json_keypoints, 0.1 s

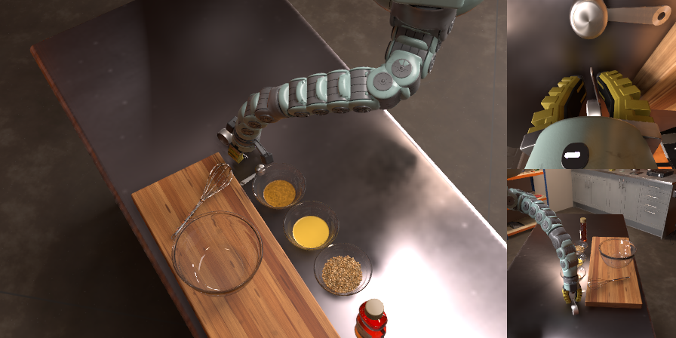R 329 -404 20, -13 -21 -97, 86 -51 -1, 17. Camera 1414 -54 1635, -53 -16 -83, -20 98 -6
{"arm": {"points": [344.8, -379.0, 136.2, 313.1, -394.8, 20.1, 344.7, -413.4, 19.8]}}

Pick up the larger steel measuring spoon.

{"arm": {"points": [346.1, -378.8, 132.8, 315.6, -395.5, 16.7, 345.3, -412.5, 16.3]}}
